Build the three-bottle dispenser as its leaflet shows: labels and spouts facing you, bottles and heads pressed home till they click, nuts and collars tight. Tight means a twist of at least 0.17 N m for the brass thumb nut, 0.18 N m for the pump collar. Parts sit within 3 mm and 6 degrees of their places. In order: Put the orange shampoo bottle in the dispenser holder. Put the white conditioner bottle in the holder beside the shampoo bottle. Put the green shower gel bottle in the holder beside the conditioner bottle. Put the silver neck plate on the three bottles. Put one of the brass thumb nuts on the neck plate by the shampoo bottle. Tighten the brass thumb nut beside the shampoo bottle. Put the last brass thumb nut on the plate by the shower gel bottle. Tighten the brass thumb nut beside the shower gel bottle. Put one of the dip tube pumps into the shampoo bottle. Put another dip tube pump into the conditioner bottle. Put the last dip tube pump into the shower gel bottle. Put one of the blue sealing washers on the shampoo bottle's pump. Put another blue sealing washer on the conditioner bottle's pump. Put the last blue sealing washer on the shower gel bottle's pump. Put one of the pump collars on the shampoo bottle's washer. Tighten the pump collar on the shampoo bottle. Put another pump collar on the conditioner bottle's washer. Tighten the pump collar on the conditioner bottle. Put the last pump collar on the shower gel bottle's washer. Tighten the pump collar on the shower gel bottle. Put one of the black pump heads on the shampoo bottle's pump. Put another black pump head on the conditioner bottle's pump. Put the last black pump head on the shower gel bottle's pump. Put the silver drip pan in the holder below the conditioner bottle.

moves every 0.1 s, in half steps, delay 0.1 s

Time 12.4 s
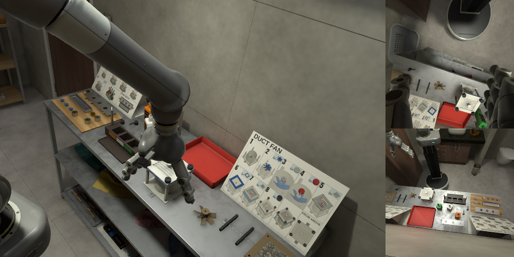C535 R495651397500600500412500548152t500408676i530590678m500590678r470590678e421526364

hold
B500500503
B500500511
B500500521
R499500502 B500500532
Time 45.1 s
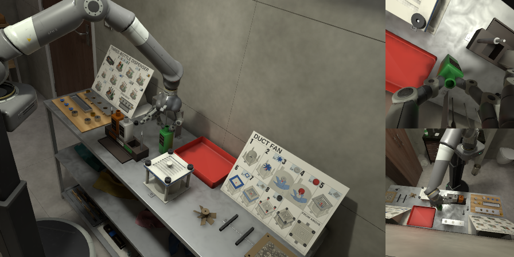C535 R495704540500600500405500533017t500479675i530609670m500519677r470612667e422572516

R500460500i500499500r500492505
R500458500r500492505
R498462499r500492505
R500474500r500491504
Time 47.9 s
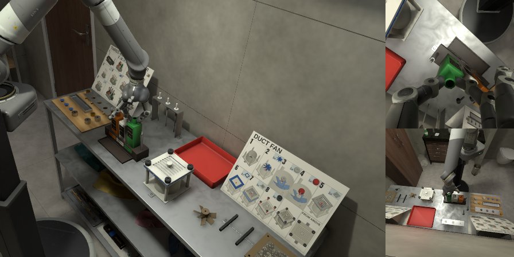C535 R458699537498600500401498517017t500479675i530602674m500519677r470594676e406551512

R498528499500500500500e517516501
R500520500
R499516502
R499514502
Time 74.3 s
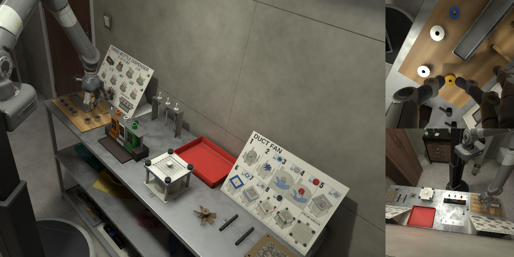C535 R396721599501600500509500600019t500478676i530595676m500521678r470598675e360570562

R533430468500440500500e533440452
R536430465499438502500e534442448
R540436463499438502500
R542444460498436499500
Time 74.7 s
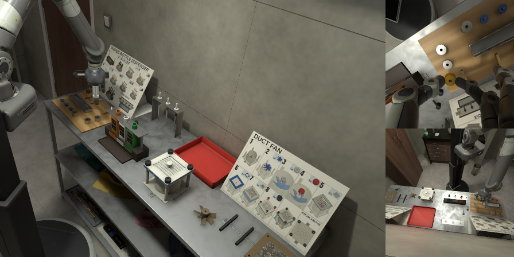C535 R403708592500600501467499595019t500478676i530595676m500521678r470594676e368557550

R545452457498436499500
R547460453498436499500
R552470452498436499500
R551480449497438500500
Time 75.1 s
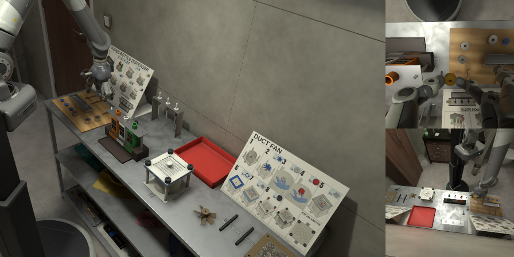C535 R413699582501600501426500567019t500478676i530595676m500521678r470595676e377549538

R550490450499442502500
R547498453500448500500
R537502463500462500500
R527504476498474499500
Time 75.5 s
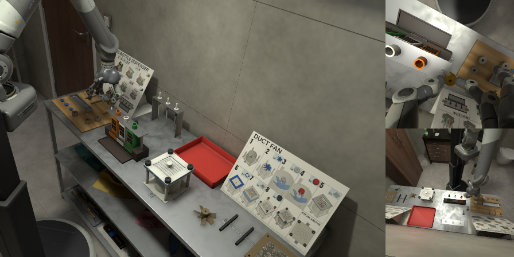C535 R423698572500600501406500534019t500478676i530595676m500521678r470595676e386547530

R514504488498486499500
R502502497
hold
hold
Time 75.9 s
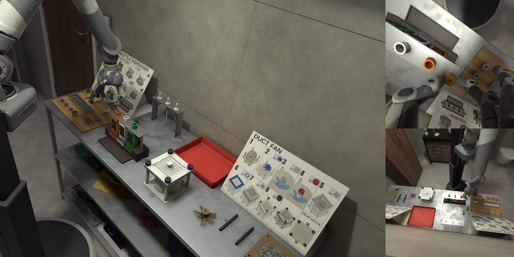C535 R425699570501600500404501528019t500478676i530595676m500521678r470595676e388548529

hold
R500502500
R500504500
R500506500
R500506500
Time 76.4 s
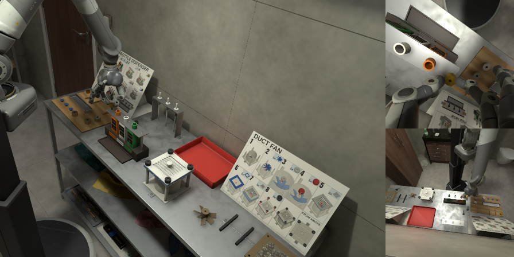C535 R425700570501600500404501528019t500478676i530595676m500521678r470595676e388548529

R500506500
R500506500501500498500
R500508500
R500510500
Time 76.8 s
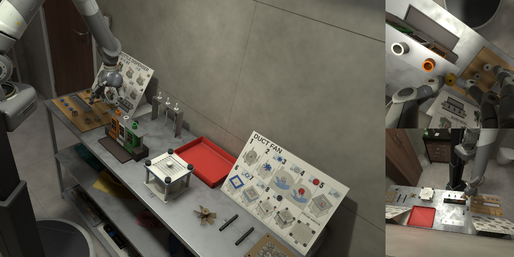C535 R425701571502600501404501528019t500479676i530595676m500521678r470595676e389549530

R500510500
R500510500
R500506500
R500502500
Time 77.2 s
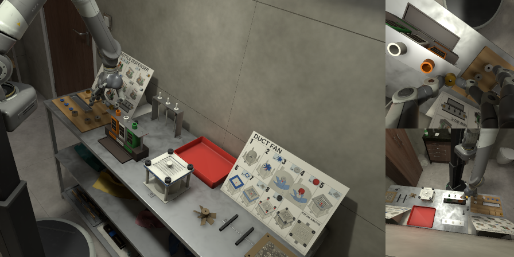C535 R425703571502600500404501528019t500479675i530595676m500521678r470595676e389550531

hold
hold
R500500500499526502500
R498500499500556503500e481502518
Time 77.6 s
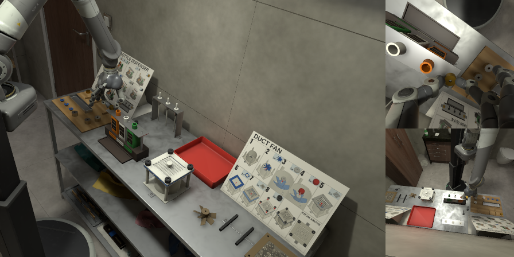C535 R425703571501600500407501536019t500479675i530595676m500521678r470595676e389550532

R497498500500580503500
R497498500499594502500
R497498500500598500500
R497498500500600500500
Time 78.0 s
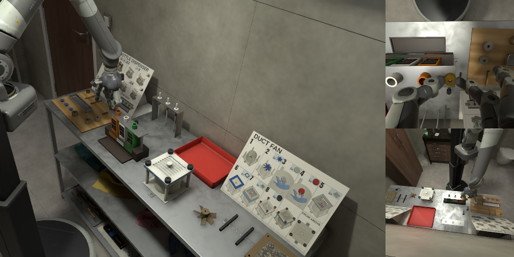C535 R425703571500600500450500586019t500478676i530595676m500520678r470595676e383551537

R499498502500600500500
R499498502500600500500
R499500502500600500500
R499500502500598500500
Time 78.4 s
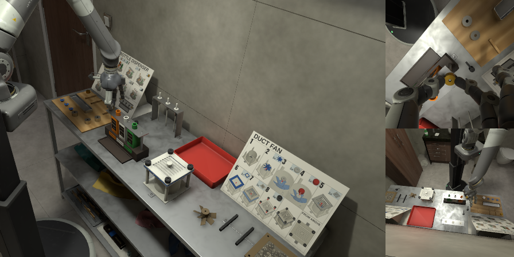C535 R425703570500600500525500597018t500478676i530595676m500520678r470595676e376553543

R500500503500598500500m500488496e462514531
R502500501500600500500
R502500501500600500500
R502500501500598500500
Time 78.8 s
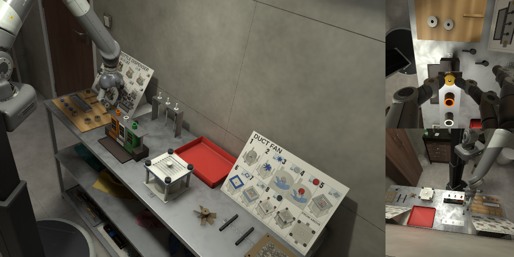C535 R425703570499600500585501552018t500478676i530595676m500520678r470595676e368556549

R502500501501598498500
R502500501501598498500m500490497e457526532
R503500500500584500500
R503500500498564499500
